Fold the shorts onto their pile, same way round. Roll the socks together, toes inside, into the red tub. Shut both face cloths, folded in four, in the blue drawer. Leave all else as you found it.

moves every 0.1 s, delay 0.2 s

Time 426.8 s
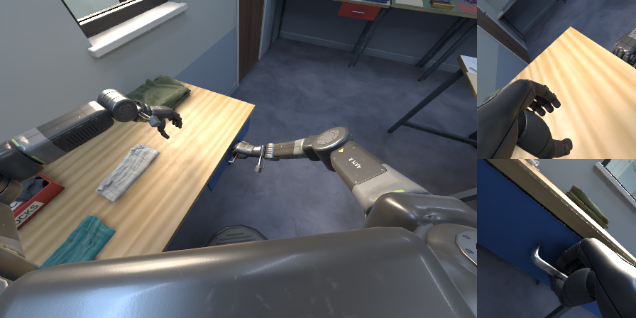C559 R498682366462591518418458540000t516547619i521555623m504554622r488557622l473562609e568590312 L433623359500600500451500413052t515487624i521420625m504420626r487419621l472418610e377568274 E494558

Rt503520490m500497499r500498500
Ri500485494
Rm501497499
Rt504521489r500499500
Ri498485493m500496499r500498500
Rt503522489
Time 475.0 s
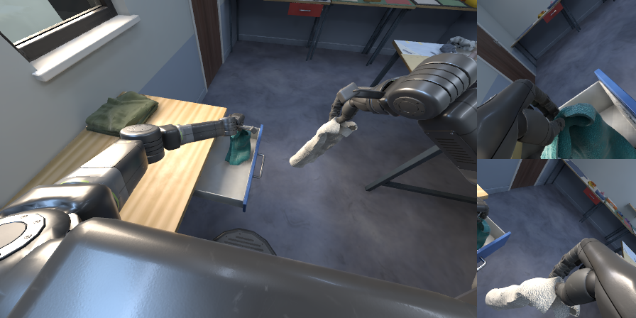C558 R570583336500599510503490599000t505541622i518553625m504559627r487551622l472550609e625569262 L502657398506597524476525406000t517455622i516440626m504443625r487450622l472447609e435588318 E511557

L500501502
hold
L499499499
hold
hold
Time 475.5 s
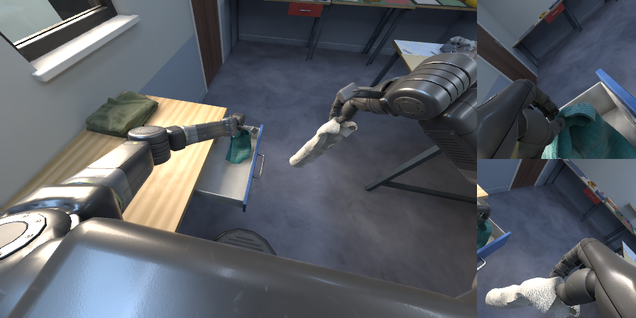C558 R570583336500599510503490599000t505541622i518553625m504559627r487551622l472550609e625569262 L503659400506597525477526406000t517455622i516440626m504443625r487450622l472447609e437589318 E511557

hold
hold
hold
L498491497499500500500
L498483494
L498478492499501500500
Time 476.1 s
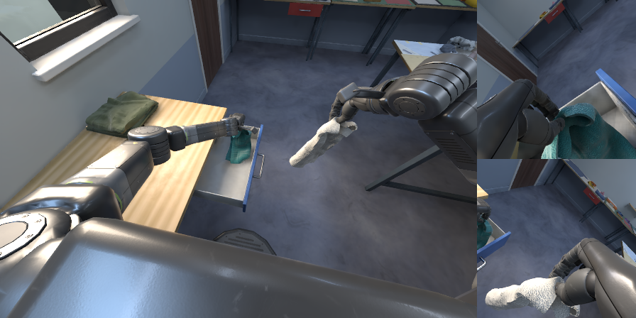C558 R570583336500599510503490599000t505541622i518553625m504559627r487551622l472550609e625569262 L503659400506597525477526406000t517455622i516440626m504443625r487450622l472447609e437589318 E511557

L497479491499501501500e487487505
L497480491498501501500
L497480490
L497481489498501500500
L496481489
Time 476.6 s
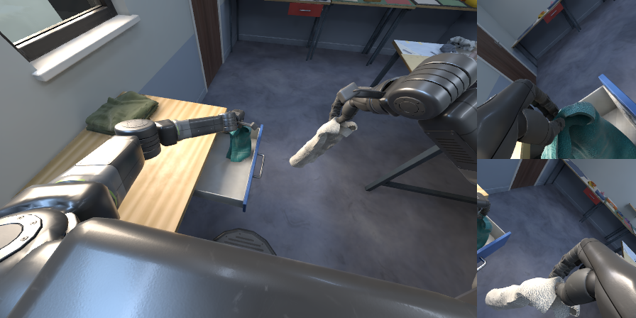C558 R570582336500599510503490599000t505541622i518553625m504559627r487551622l472550609e625569262 L502650397505597523476524406000t517455622i516440626m504443625r487450622l472447609e431584320 E511557

L496481489499501500500
L497482488498502500500
L496482488
L496481487498502501500
L496481485498502501500e488487501
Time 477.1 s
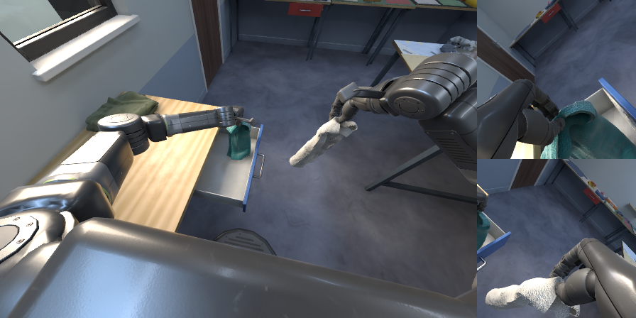C558 R570582336500599510503490599000t505541622i518553625m504559627r487551622l472550609e625569262 L500641391506598521474521406000t517455622i516440626m504443625r487450622l472447609e424580320 E511557

L496481484498502501500
L495481484498502500500
L495482483498502500500
L495483482498502501500
L495485481498502501500
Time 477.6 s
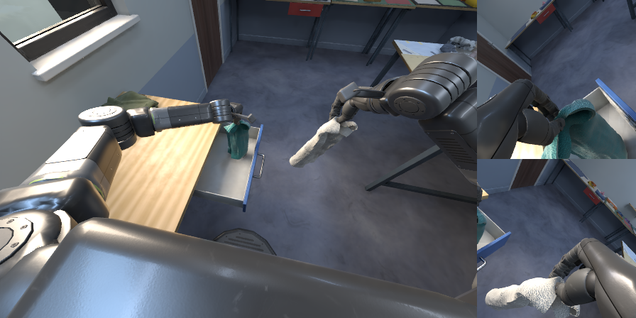C558 R570582336500599510503490599000t505541622i518553625m504559627r487551622l472550609e625569262 L498631383505598517470518406000t517455622i516440626m504443625r487450622l472447609e416573319 E511557

L495488481498502501500
L495491482498502500500
L495494481498502500500
L494496480e489495496
L494497478
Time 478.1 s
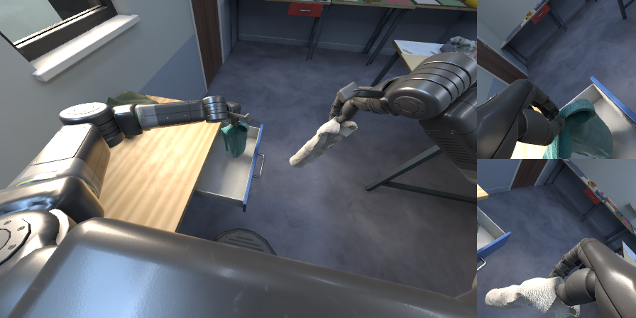C558 R570582336500599510503490599000t505541622i518553625m504559627r487551622l472550609e626569262 L496625375505599514467515407000t517455622i516440626m504443625r487450622l472447609e411571318 E511557

L494497477500501500500
L494498476
L494498477499501500500
L494498477499502501500
L494499477
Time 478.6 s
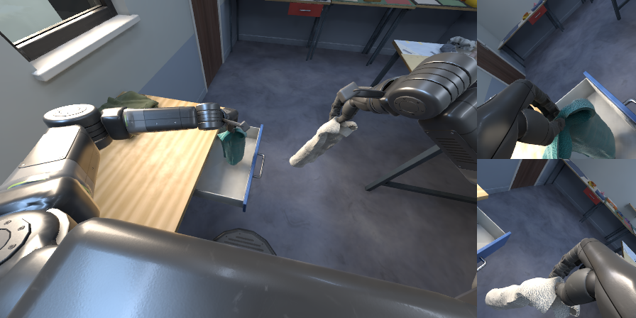C558 R570582336500599510503490599000t505541622i518553625m504559627r487551622l472550609e626569262 L493624364505599513466514407000t517455622i516440626m504443625r487450622l472447609e406570315 E511557

L494499479
L495499480499501500500
L495499482e493497496
L496499483
L496500484
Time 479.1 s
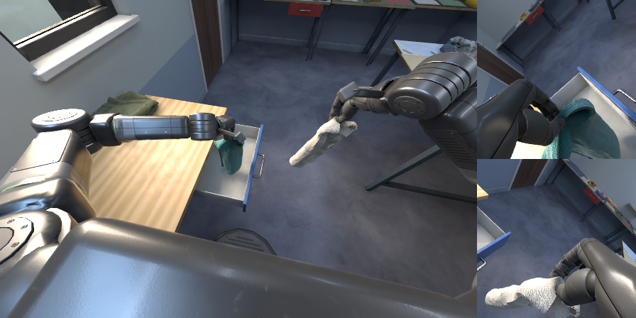C558 R570582336500599510503490599000t505541622i518553625m504559627r487551622l472550609e626569262 L490624352505599512463512408000t517455622i516440626m504443625r487450622l472447609e400570312 E511557

L496500484
L496501485
L496501486
L497502486
L497502487
